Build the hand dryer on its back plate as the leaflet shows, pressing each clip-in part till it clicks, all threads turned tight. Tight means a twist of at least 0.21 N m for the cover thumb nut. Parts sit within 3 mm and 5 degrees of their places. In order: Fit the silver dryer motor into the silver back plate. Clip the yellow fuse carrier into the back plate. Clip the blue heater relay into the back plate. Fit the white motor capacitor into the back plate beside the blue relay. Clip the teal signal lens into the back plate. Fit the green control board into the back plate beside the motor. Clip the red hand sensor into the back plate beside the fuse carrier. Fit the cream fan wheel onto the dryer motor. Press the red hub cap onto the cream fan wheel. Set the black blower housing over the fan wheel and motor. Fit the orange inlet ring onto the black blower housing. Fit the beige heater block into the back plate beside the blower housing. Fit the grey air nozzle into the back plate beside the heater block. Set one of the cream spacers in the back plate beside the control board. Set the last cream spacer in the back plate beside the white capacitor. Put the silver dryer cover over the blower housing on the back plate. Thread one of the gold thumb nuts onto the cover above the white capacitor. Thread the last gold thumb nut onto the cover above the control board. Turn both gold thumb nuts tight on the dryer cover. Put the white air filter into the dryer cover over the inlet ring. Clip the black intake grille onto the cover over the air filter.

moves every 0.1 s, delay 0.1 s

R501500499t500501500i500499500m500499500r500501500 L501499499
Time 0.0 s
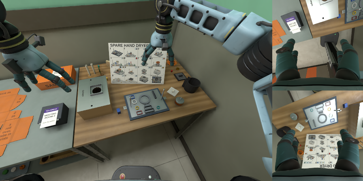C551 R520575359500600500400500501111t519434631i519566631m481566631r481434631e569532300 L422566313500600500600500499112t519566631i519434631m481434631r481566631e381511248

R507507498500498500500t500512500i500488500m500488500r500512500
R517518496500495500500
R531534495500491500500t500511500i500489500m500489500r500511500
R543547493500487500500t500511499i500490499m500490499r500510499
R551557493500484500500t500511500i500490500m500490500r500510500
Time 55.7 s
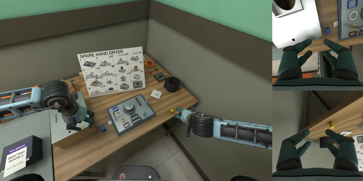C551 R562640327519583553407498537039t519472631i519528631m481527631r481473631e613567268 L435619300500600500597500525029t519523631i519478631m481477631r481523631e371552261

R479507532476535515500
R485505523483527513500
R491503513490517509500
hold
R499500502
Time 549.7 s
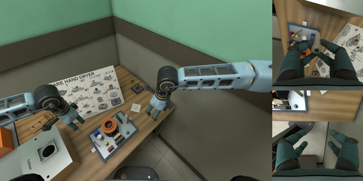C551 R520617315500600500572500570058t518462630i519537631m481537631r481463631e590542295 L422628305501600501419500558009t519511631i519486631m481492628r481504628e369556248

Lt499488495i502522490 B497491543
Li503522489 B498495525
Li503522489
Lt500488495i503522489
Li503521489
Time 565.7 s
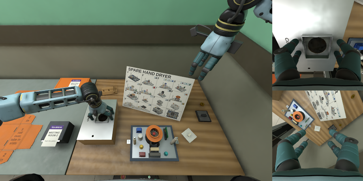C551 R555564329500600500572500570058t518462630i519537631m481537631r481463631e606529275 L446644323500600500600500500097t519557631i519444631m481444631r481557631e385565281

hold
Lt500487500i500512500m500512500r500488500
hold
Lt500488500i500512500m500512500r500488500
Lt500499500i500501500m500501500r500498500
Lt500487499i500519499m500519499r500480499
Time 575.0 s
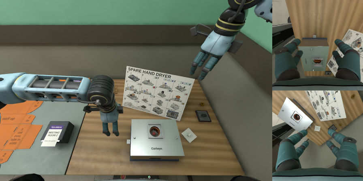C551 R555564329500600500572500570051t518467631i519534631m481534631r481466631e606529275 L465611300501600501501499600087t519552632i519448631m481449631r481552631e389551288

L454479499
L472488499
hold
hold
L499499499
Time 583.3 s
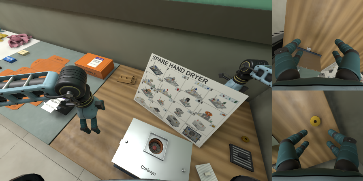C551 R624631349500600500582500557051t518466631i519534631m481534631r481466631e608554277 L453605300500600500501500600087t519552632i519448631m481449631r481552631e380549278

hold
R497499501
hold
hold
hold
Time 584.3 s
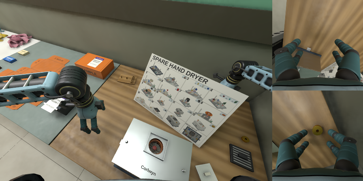C551 R621636351500600500583500556051t518467631i519534631m481534631r481466631e606557280 L453605300500600500501500600087t519552632i519448631m481449631r481552631e380549278

hold
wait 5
R499498499
hold
hold
hold
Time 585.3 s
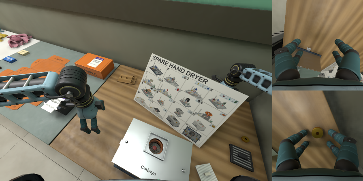C551 R621638351500600501583500556051t518466631i519534631m481534631r481466631e606557280 L453605300500600500501500600087t519552632i519448631m481449631r481552631e380549278

R499499498t500505500i500495500m500495500r500505500
R500499498
Ri500495500m500495500r500505500
R500499498t500506499i500491499m500492499r500509499
Rt500516496i500475493m500476493r500524493
Rt501500500i500500499m500499500r500501500
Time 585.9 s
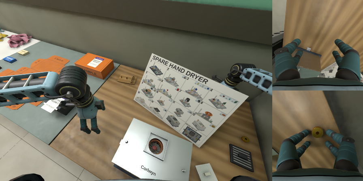C551 R621638351500600501583500556036t518474631i519526631m481526631r481474631e606557279 L453605300500600500501500600087t519552632i519448631m481449631r481552631e380549278

Rt500495501i500506501m500506501r500494501
Rt500493502i500510502m500512503
hold
Rt500510500i500496500m500496500r500504500
Ri500489500m500490500r500510500
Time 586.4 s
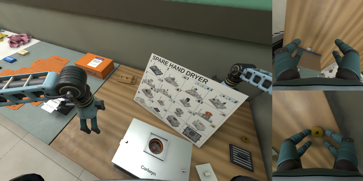C551 R621638351500600501583500556040t518472632i519528631m481527631r481473631e606557279 L453605300500600500501500600087t519552632i519448631m481449631r481552631e380549278

Rt500504499i500493499m500494499r500506499
Rt500507497i500486496m500486496r500513496
Rt500512495i500481493m500482493r500518493
Rt500513495i500481493m500482493r500517493
Rt500513496m500488496r500512496
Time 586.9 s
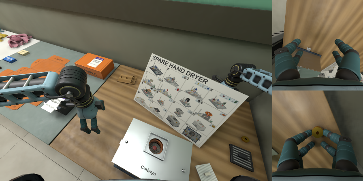C551 R621638351500600501583500556023t518481630i519520630m481509627r481491627e606557279 L453605300500600500501500600087t519552632i519448631m481449631r481552631e380549278

Ri500481493m500495498
Rr500505499
hold
hold
R495484497500498501500
R489469495500495501500
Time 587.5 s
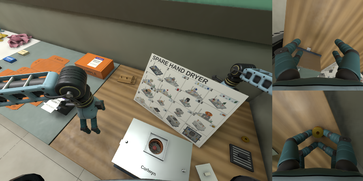C551 R621638351500600501583500556022t518481630i519520630m481506626r481494626e606557279 L453605300500600500501500600087t519552632i519448631m481449631r481552631e380549278

R478451491500490501500
R469440486500486500500
R461434484500483500500
R458431482499482500500
R457431482499481500500
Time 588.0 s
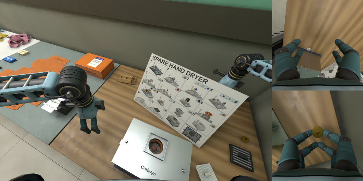C551 R611618347499600501573500568022t518481630i519520631m481506626r481494626e613548270 L453605300500600500501500600087t519552632i519448631m481449631r481552631e380549278

R457430483499481500500
R457431482499481500500e502481492
R458430482499481500500e499480497
R457430482499480500500e496478501
R457431482499480500500
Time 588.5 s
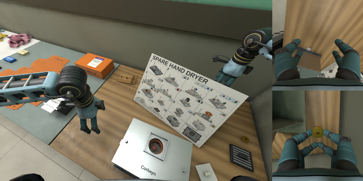C551 R595591341500600501553499585022t518481630i519520631m481506626r481494626e615541266 L453605300500600500501500600087t519552632i519448631m481449631r481552631e380549278

R455437482499480500500
R453446481499479500500
R446462478499476500500
R438478475499472500500
R430493472499469500500
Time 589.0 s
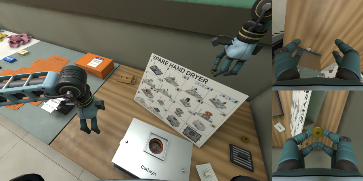C551 R576570334500600501527499596022t518481630i519520631m481506626r481494626e612534269 L453605300500600500501500600087t519552632i519448631m481449631r481552631e380549278

R426504471499467501500e487491517
R427516471499467501500e485494520
R428527471499467501500e483495522
R430534471499468501500
R431538472499469501500
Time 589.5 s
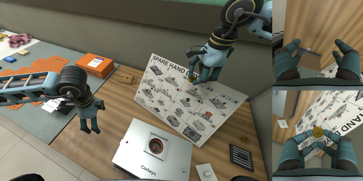C551 R548574323501600501483500599022t518481630i519520631m481506626r481494626e606532277 L453605300500600500501500600087t519552632i519448631m481449631r481552631e380549278

R432539472499469501500
R432539472500470501500
R435537473500470501500e462504534
R439535475500472502500e459504532
R450529479499477502500
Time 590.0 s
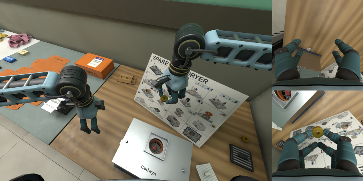C551 R522589313501600500445500584022t518481630i519520631m481506626r481494626e593533290 L453605300500600500501500600087t519552632i519448631m481449631r481552631e380549278

R461522483499483501500
R477513489500489501500
R488506494
hold
hold
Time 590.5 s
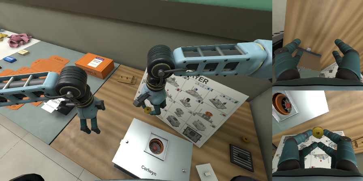C551 R510596308500600500430500571022t518481630i519520631m481506626r481494626e585534295 L453605300500600500501500600087t519552632i519448631m481449631r481552631e381549278

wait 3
R501500499
hold
R502501499
hold
R501500499
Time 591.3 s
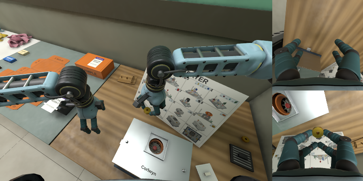C551 R510596308500600500430500571022t518481630i519520631m481506626r481494626e585535295 L453605300500600500501500600087t519552632i519448631m481449631r481552631e380549278

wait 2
B497503497
B490512490
B481524479
B472536470
B466543464
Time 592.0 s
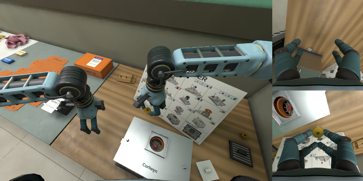C551 R509597308499600500430499571022t518481630i519520631m481506626r481494626e582534291 L453605299499600500501500600087t519552632i519448631m481449631r481552631e377549276

B463546462
B465544463
B471537469
B480525478
B491512489
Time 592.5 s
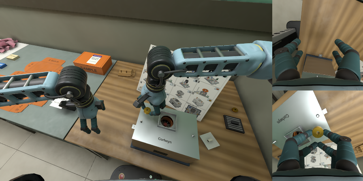C550 R510596309500600501429500571022t518481630i519520631m481506626r481494626e586535295 L454605301500600500501500600087t519552632i519448631m481449631r481552631e381549279

hold
hold
hold
hold
hold
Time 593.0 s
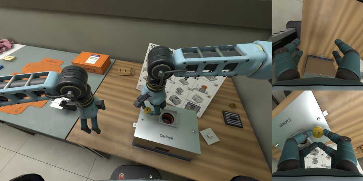C551 R510597308500600500430500571022t518481630i519520631m481506626r481494626e584534294 L453605300500600500501500600087t519552632i519448631m481449631r481552631e380549277

hold
hold
Rt500511497i500480492m500495498
hold
hold
